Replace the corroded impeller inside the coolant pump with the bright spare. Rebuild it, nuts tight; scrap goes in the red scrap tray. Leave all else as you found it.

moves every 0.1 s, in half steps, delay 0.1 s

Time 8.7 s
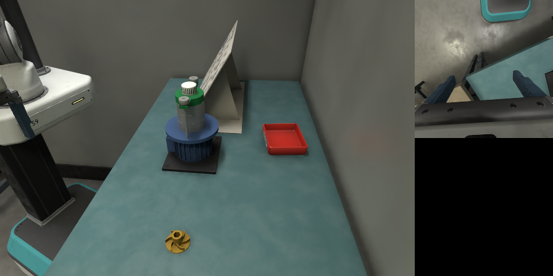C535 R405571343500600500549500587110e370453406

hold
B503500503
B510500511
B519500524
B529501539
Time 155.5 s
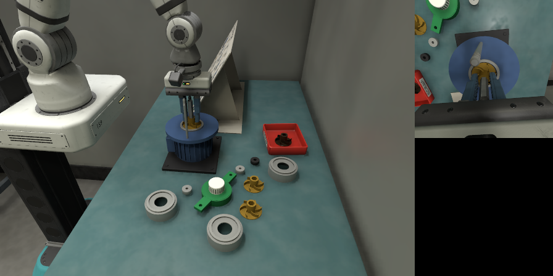C535 R486595406500600500401500515029e438457416

hold
R500484500
R500454500
R500428500499500499540
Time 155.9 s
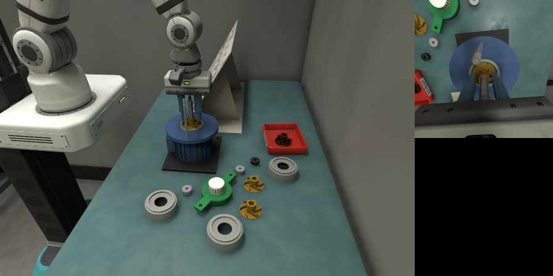C535 R486591406500600500401500515030e435455417

R497420500499500499540
R497440489500500500540
R494472468501500501540
R493504439500500503537
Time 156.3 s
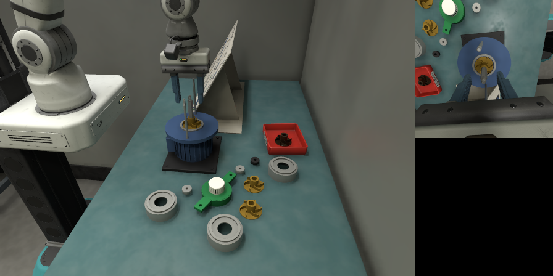C535 R485579404501600500401501515058e425451418

R493524415
R497536400
R504542395
R511544396
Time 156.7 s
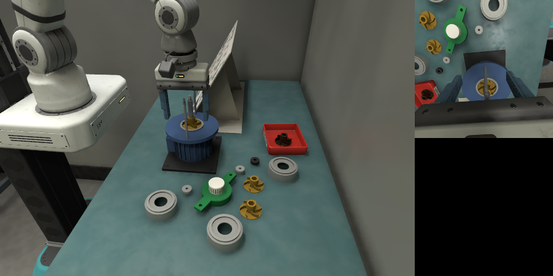C535 R484586385500600500401500515086e431454409

R517544399
R522544398
R528546401499500499500
R535546402
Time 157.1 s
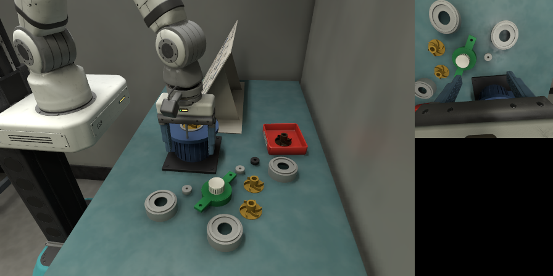C535 R488595364500600501401500515086e440462396

R541546405
R547546407
R553546413
R553542421
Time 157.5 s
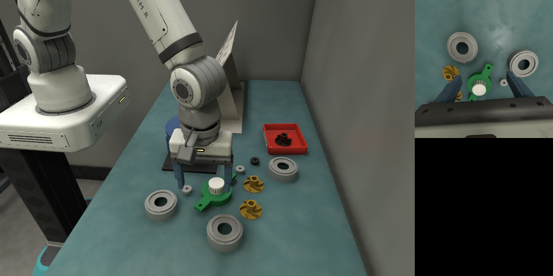C535 R497604345500600501401500515086e450474383

R551534435
R536524457
R518512481
R504502496
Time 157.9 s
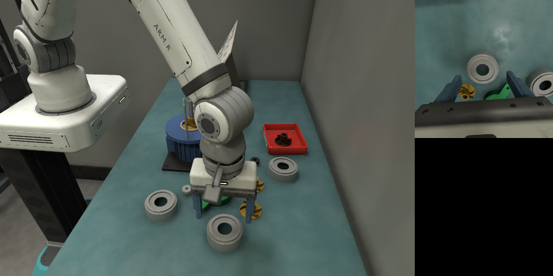C535 R504610336500600500401500514086e455483376

hold
hold
hold
R500516500
R500534500
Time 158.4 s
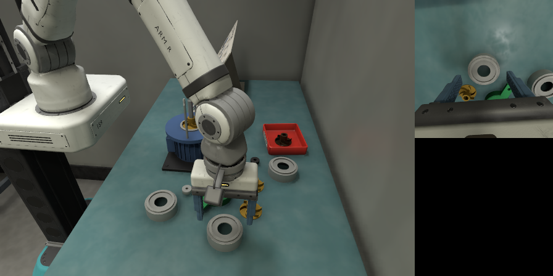C535 R504610336500600500401500515086e455483376

R500546500
R500542500
R500532500
R500522500
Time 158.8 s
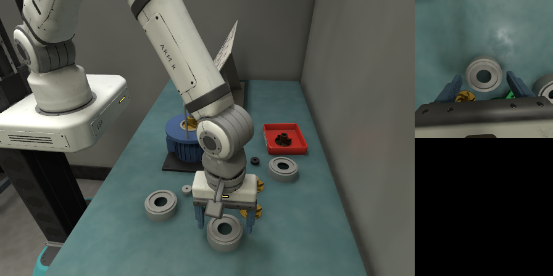C535 R504618336500600500401500515086e458488374

R500510500
hold
hold
R500500500500500500460
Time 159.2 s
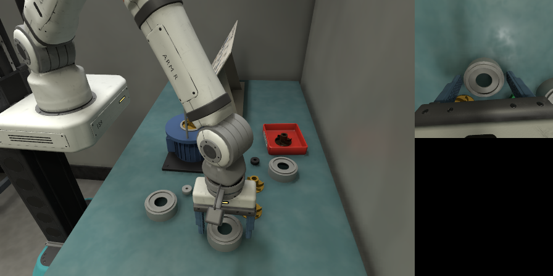C535 R504620336500600500401500515086e459489373

R500500500500500500460
R500500500500500500460
R500500500500500500460
R500500500500500500490
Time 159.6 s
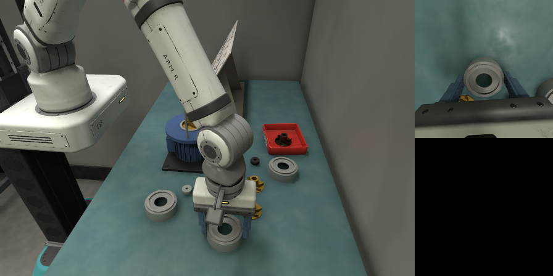C535 R504620336500600500401500514073e459489373

R500500500500500500490
R500500500500500500490
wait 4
R499468501
R499436501
R498406509
R495396517
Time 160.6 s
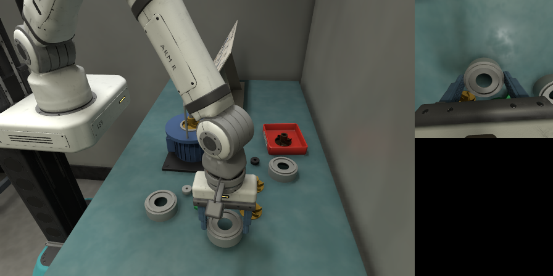C535 R504612336500600500401500515073e455483377

R493392529
R488396537
R485402549
R484406556
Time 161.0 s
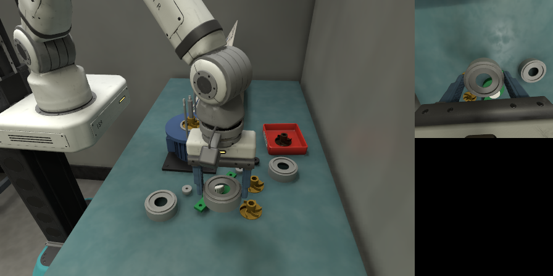C535 R502591342501600500401501515073e445469387

R482410565
R479414570
R479420576
R478424580
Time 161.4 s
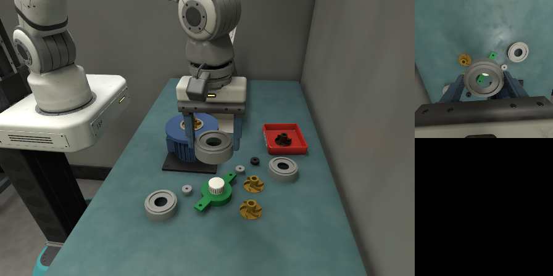C535 R499573356501600500401501514073e434458400

R475430583
R476434586
R474440590
R475446593
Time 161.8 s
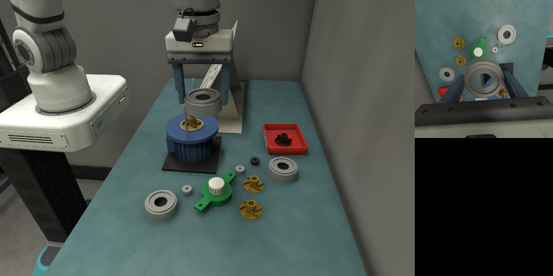C535 R494559373500600499401500515073e422451412

R473454597
R473466600
R473492600
R476520592
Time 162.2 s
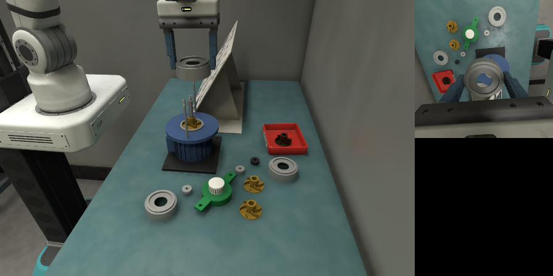C535 R489550393500600499401500515073e410447421

R482554570
R489582547
R494602524
R499610510
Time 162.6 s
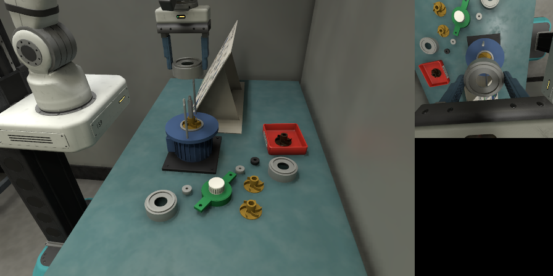C535 R486563406500600500401500514073e415448421

R501612501
R501608499
R500594500
R500576500
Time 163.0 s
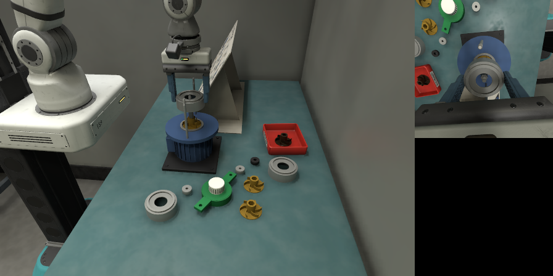C535 R486585406500600500401500515073e432454418

R500544500
hold
hold
hold
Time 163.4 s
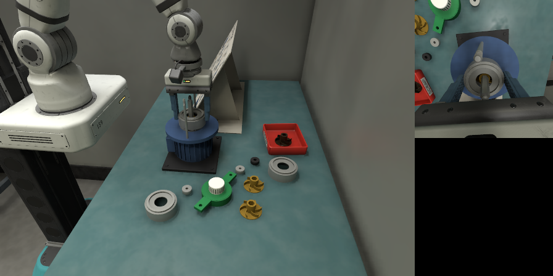C535 R486593406500600500401500515073e437456417

R499500499
R497504500
R497504500
R500506500
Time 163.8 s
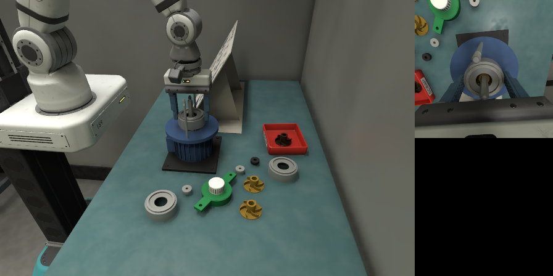C535 R485594406500600500401500515073e437456417

R500508500
R500512500
hold
hold
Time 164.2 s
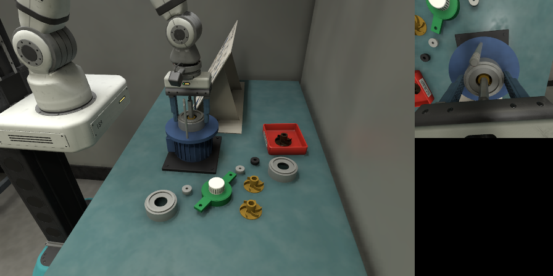C535 R485595406500600500401500514073e438457417

R500504500500500500512
hold
hold
hold
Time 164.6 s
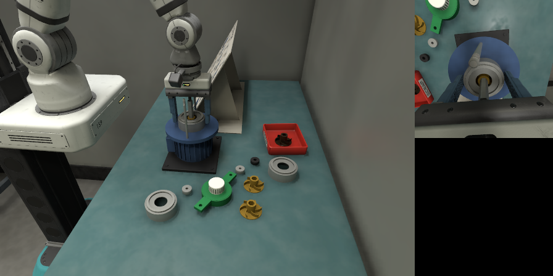C535 R486596406500600500401500515085e439457416

R497494500
R499472499
R498450496
R492444476
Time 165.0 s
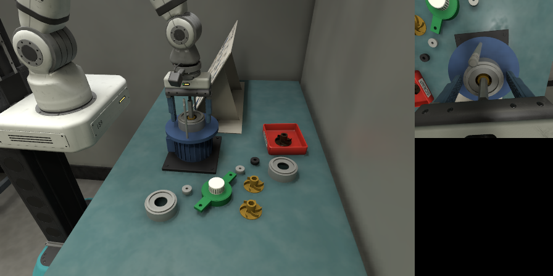C535 R485592406500600500401500514085e434455417

R487456452500500500460
R488478421500500500460
R490498401500500500460
R498516393499500501460
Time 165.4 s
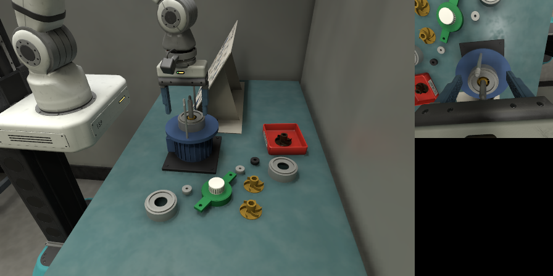C535 R483585395501600500401501514076e429453413

R509526395499500501460
R527534400499500501468
R541538405
R554542414
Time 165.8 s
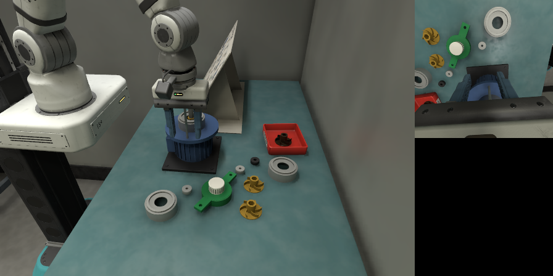C535 R486590374500600500401500515040e438459401

R564544423
R576544434
R585544445
R592546459
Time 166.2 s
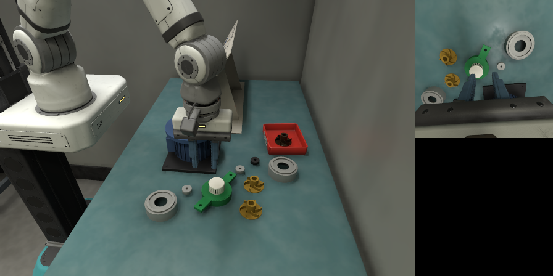C535 R499599358499600500401499514031e450471390

R593544469
R583540481
R565534489
R535520497
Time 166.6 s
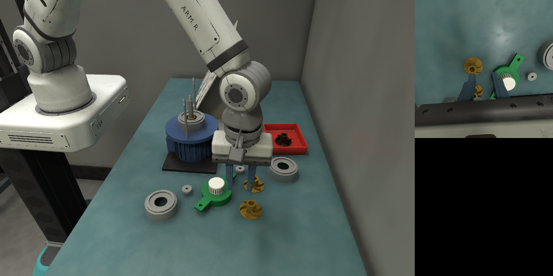C535 R516608352499600500401499514031e462484386

R514508499
R501500501
hold
R500502500
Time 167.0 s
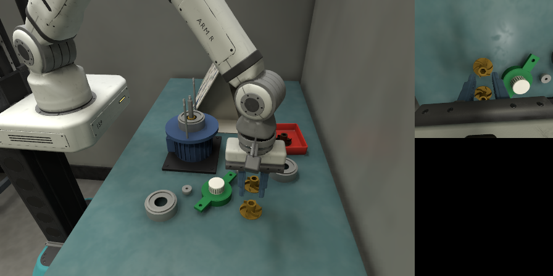C535 R519610352500600500401500514031e463485386

R501520501
R503538500501500499500
R503544500
R501536499
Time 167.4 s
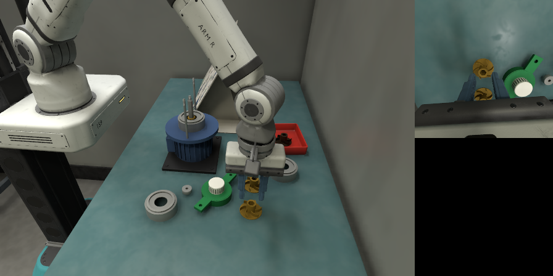C535 R520615352500600500401500514031e465489384

R500526500
R501518501
R500510500
hold
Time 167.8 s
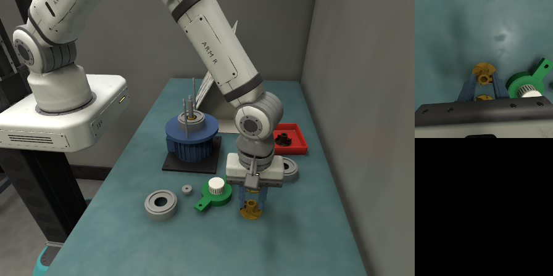C535 R520620352500600500401500514031e467491383

hold
R500498500500500500470
hold
hold
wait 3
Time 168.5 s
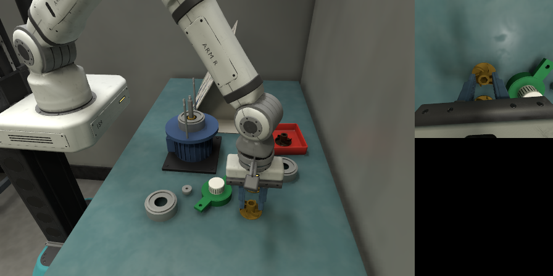C535 R520620352500600500401500514030e467491383

hold
hold
hold
hold
R499470501
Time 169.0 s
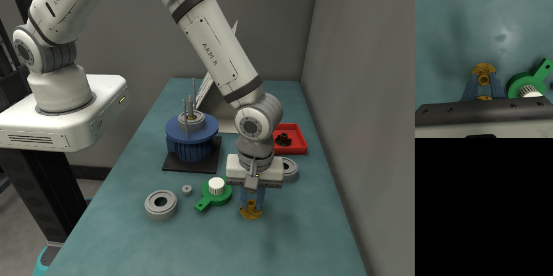C535 R520620352500600500401500514022e467491383

R496438504
R491410516
R480404531
R470406545
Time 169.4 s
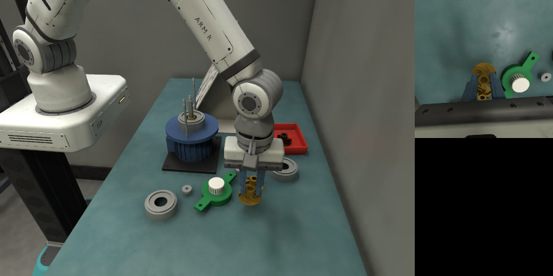C535 R518605355501600500401501514022e460480388

R460414556
R456422566
R454430571
R451436574
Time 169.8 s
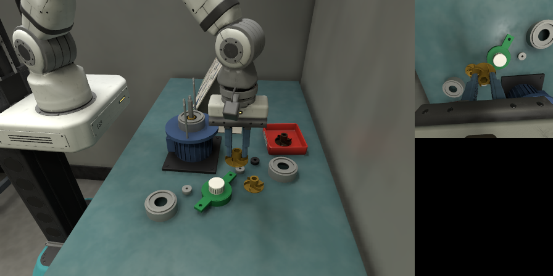C535 R510588368501600500401501514022e448466399

R448440577
R448444580
R447446582
R446450583
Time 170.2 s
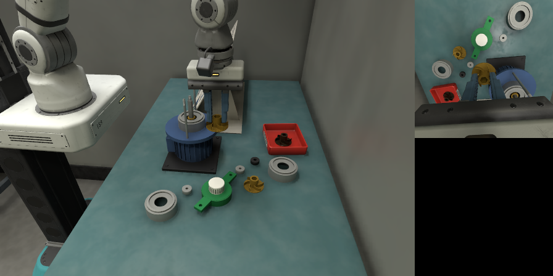C535 R500577384501600500401501514022e435456410

R444456585
R444464585
R447472582
R460490561
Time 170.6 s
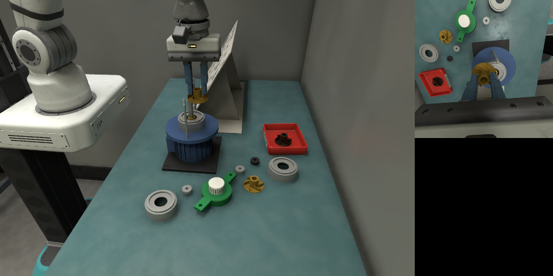C535 R489569401501600500401501514022e420450419

R475508539
R489514517
hold
hold
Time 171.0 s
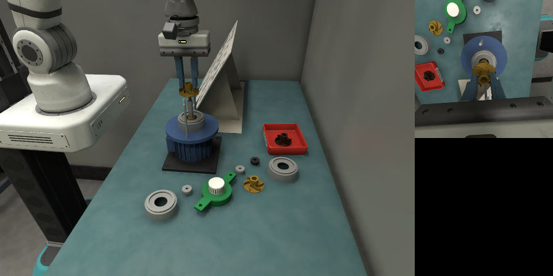C535 R485570407500600500401500514022e418449421

hold
R501502499
R501504499
R500504500
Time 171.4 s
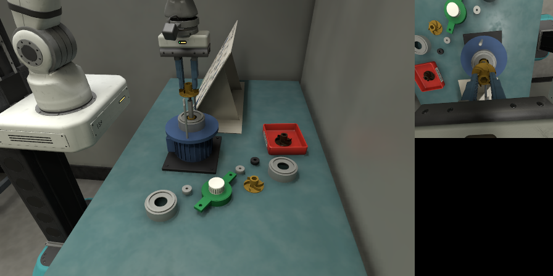C535 R485571406500600500401500514022e418449421

R500508500500502500500
R500520500
R500534500
R500534500
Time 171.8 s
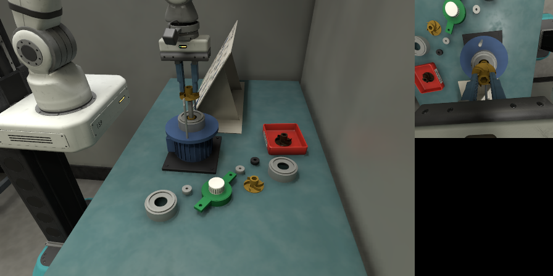C535 R486575406500600500401500515022e421450420

R500526500
R500512500
hold
hold
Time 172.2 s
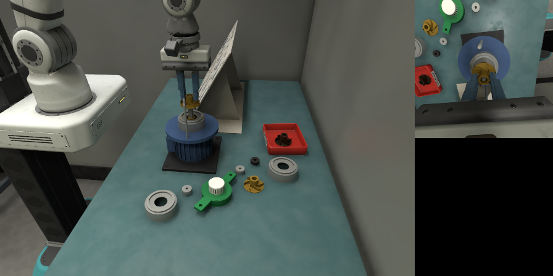C535 R486579406500600500401500515022e424451419

R500526500
R500550500
R500554500
R500536500
